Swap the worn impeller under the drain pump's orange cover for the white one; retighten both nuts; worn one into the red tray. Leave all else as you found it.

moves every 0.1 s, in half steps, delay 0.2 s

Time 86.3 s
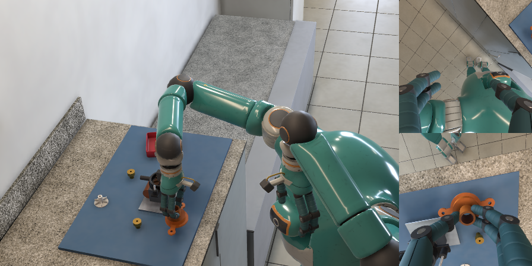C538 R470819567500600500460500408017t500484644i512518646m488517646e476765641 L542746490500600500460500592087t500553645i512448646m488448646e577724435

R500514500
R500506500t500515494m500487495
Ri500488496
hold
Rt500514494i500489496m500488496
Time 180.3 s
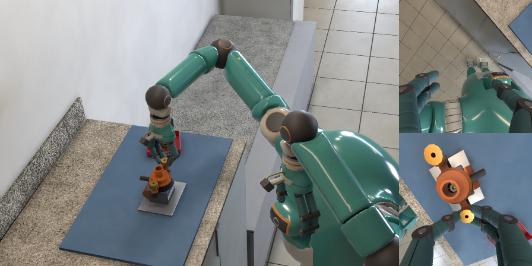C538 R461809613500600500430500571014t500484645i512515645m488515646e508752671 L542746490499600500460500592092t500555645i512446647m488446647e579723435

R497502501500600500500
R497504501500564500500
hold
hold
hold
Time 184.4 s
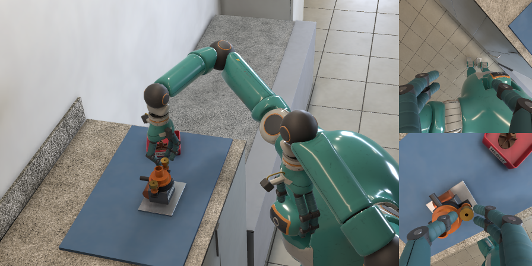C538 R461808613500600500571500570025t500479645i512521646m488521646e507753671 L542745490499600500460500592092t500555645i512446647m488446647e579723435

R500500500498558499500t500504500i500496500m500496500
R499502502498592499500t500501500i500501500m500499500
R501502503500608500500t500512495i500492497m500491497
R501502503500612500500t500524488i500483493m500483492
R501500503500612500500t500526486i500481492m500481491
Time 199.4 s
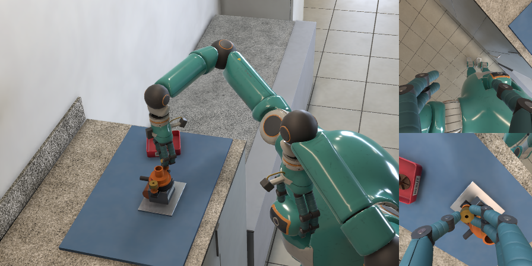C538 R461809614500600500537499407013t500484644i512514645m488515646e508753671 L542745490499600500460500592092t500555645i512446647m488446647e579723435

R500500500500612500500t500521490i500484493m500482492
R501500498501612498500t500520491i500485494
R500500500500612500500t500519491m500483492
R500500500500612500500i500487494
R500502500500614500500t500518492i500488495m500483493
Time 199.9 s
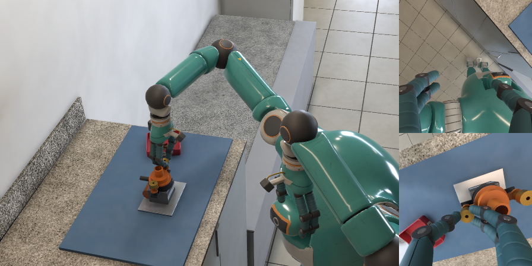C538 R461809613500600500439500421013t500484645i512513646m488516647e509752671 L542745490499600500460500592092t500555645i512446647m488446647e579723435

R500500500498614499500i500487494m500484493
R500500500498612499500
R500500500498612499500
R500500500500612500500
R499502502500612500500
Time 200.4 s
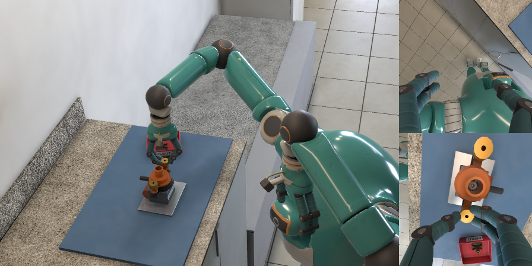C538 R461809613500600500401500513014t500484645i512514645m488515646e509753671 L542746490499600500460500592092t500555645i512446647m488446647e579723435

R499502502498612499500
R499500502498612499500
R499502502501612498500
R499502502501604498500
R499502502500566500500t500520491
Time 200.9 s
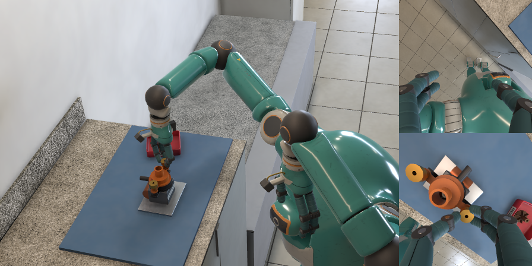C538 R461810613500600500461500592014t500484645i512514645m488515646e508753671 L542746490499600500460500592092t500555645i512446647m488446647e579723435

hold
R502500501500504500500
hold
hold
Rt500515493i500490496m500488495
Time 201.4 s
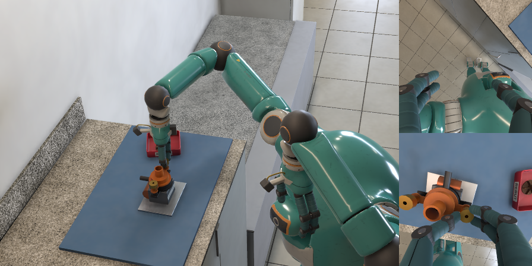C538 R461810613500600500500500600014t500484645i512514645m488515646e507754671 L542746490499600500460500592092t500555645i512446647m488446647e579723435

R502496501500492500500t500505498i500496499m500496499
R502488501500450500500t500499500i500501500m500501500
R503480502500406500500t500498500i500502500m500502500
R503482502502386501500t500498500i500503500m500503500
R502492501502382501500t500496500i500504500m500505500
R500500500500382500500t500496500i500505500
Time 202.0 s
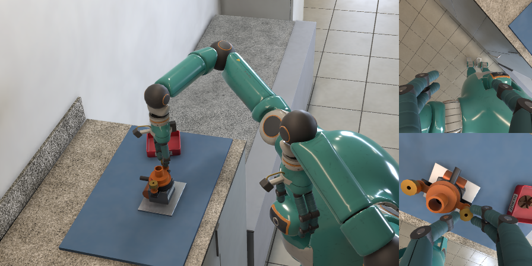C538 R461808613500600500465500594017t500482645i512516646m488517646e508753671 L542745490499600500460500592092t500555645i512446647m488446647e579723435

R500502500500382500500t500497500m500504500
R500500500500382500500t500498500i500503501
R501500503502382501500
R501500503502382501500
R499500502502380501500
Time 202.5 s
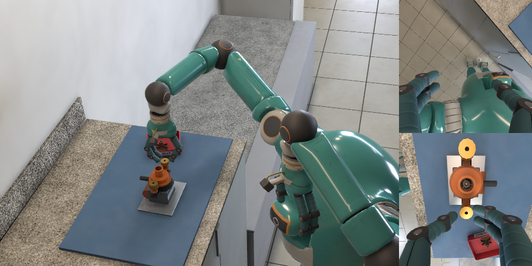C538 R461807613500600500401500512027t500477645i512521646m488522646e508753671 L542746490499600500460500592092t500555645i512446647m488446647e579723435

R499500502500380500500
R499500502501382498500
R499500502502382501500
R498500499502382501500
R498500499502382501500
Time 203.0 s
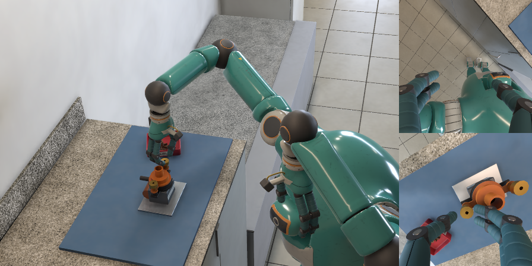C538 R461807614500600500445500417028t500477645i512522647m488522646e509753671 L542745490499600500460500592092t500555645i512446647m488446647e579723435

R498502499500382500500
R497506501500382500500
R497508501502390501500
R498506499502430501500
R501502498500474500500
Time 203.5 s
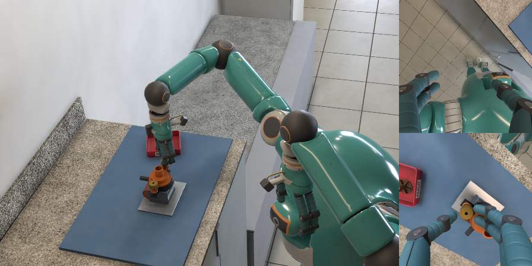C538 R461807614500600500549500413028t500477645i512522647m488523646e508753671 L542745490499600500460500592092t500555645i512446647m488446647e579723435

hold
hold
R500506500t500503500i500496500m500496500
R500510500500502500500t500504500i500495500m500495500
R500508500500510500500t500504500i500495500
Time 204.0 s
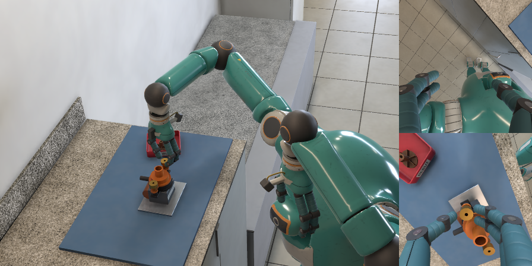C538 R461808614500600500573500432028t500477645i512522647m488523646e508754671 L542745490499600500460500592092t500555645i512446647m488446647e579723435

R500502500500524500500t500504500i500495500m500495500
R500500500500558500500t500504500i500496500m500495500
R502502501500592500500t500504499i500496499m500497499
R502502501498608499500t500515493i500488495m500489495
R502502501498612499500t500524488i500481491m500482492
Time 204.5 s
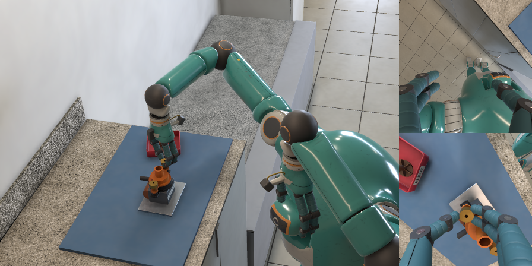C538 R461809614500600500563500422019t500481645i512517647m488517647e508754671 L542745490499600500460500592092t500555645i512446647m488446647e579723435

R500502500500612500500t500524488i500481492m500482492
R498502499501614498500m500481491
R500500500501612498500t500519491i500485494m500482493
R500502500500604500500t500522489i500483493m500481492
R499502502500566500500i500485493
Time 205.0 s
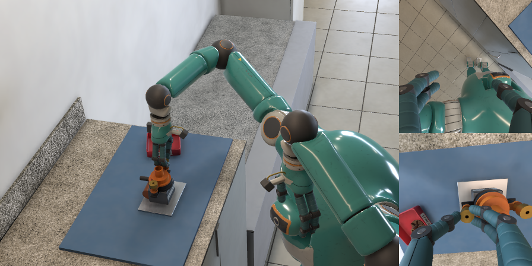C538 R461810614500600500459500409014t500484644i512514646m488516646e509753672 L542746490499600500460500592092t500555645i512446647m488446647e579723435

R497502501501526498500t500521489
Rt500520490m500482492
hold
R499500502500508500500
R499500502500546500500t500522489m500482492
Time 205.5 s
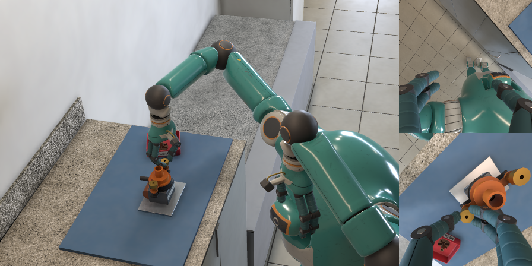C538 R461810613500600500420500440014t500484644i512514646m488516646e508753671 L542746490499600500460500592092t500555645i512446647m488446647e579723435

R499502502500586500500
R499502502500606500500
R499502502500604500500
R499502502500566500500
R499502502500526500500
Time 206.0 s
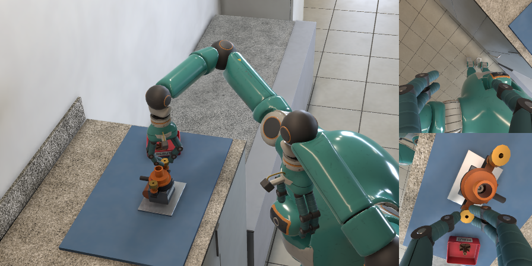C538 R461810613500600500401500488014t500484644i512514646m488516646e508753671 L542745490499600500460500592092t500555645i512446647m488446647e579723435

R500500504m500480491
hold
Rt500523488i500484493m500479491
R500502504501504498500
R500502504501526498500
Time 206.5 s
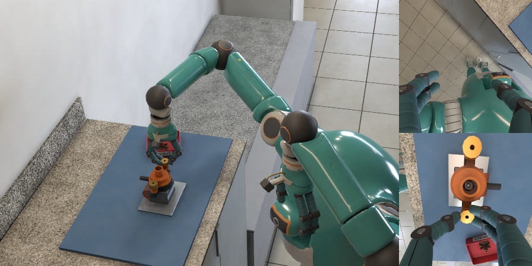C538 R461810613500600500402500518014t500484644i512513645m488517646e508753671 L542746490499600500460500592092t500555645i512446647m488446647e579723435

R500500504500548500500
R500500504500560500500
R502502505501558498500i500487494m500478490
R503500506501536498500
R503500506t500521489i500491496m500476490
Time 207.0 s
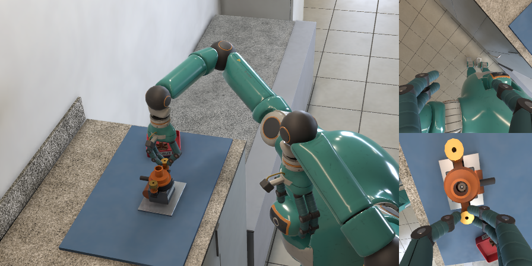C538 R461810612499600499411500545012t500485644i512510645m488518646e508754671 L542746490499600500460500592092t500555645i512446647m488446647e579723435

R503500506500504500500
hold
hold
R503498506t500517492i500493497m500481492
Rt500506498i500498499m500493498
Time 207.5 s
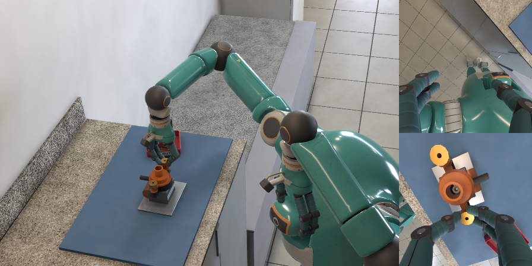C538 R461810612499600499419500558012t500485644i512510644m488518646e508754671 L542746490499600500460500592092t500555645i512446647m488446647e579723435

R503496506t500499500i500501500m500501500
R503492506t500498500i500502500m500502500
R505478507t500497500i500503500m500503500
R504464505501496498500t500497500i500504500m500503500
R501462498500472500500t500495500i500509500e493500496
R498468492502444501500t500496501i500509501e489506496
R494476485502418501500t500497501e477518492
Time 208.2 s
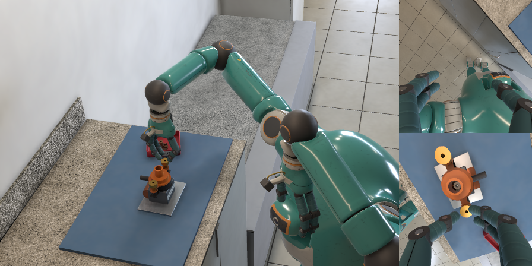C538 R461804613500600500417500556021t500480644i512514645m488522646e508754671 L542745490499600500460500592092t500555645i512446647m488446647e579723435

R493486480501400498500t500498501i500504501e467530489
R492488477500392500500
R493492475500392500500t500499500
R492494473502392501500
R491496475502392501500e470520481
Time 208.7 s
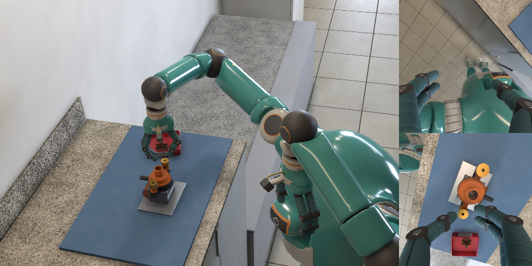C538 R460799608500600500403500475030t500476645i512523646m488523647e501759669 L542746490499600500460500592092t500555645i512446647m488446647e579723435

R491498475500392500500e476510482
R491496475500392500500e480498482
R491498475500392500500e478500478
R492498473500392500500e480498479
R492502473502392501500e481496480
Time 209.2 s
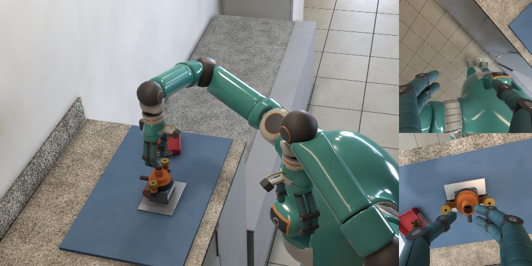C538 R457798601500600500469500405030t500476645i512523646m488523647e494763663 L542745490499600500460500592092t500555645i512446647m488446647e579723435

R490500474499392502500e481500480
R491500475500392500500e481504480
R491502475500392500500e483500481
R491504475501392503500e485500482
R493508475502392501500e485500482
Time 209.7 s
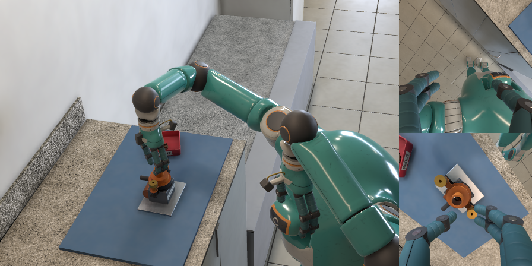C538 R455798594500600500564500423030t500476645i512523646m488523647e488763658 L542745490499600500460500592092t500555645i512446647m488446647e579723435

R494506478500396500500e491496488
R494512483500408500500
R496510491500444500500
hold
hold
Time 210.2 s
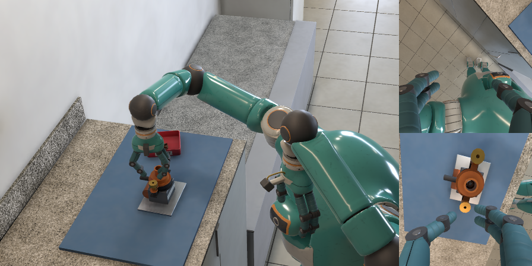C538 R453800588500600500600500503030t500476645i512523646m488523647e484763653 L542745490499600500460500592092t500555645i512446647m488446647e579723435

hold
R499514502
R496528503
R496530503
R499526502
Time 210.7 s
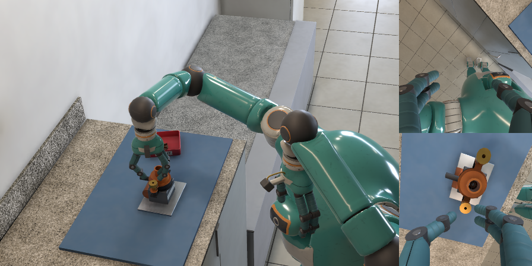C538 R453803589500600500600500506030t500476645i512523646m488523647e484764653 L542745490499600500460500592092t500555645i512446647m488446647e579723435

R500522500
R500518500
R500510500
R500504500
hold
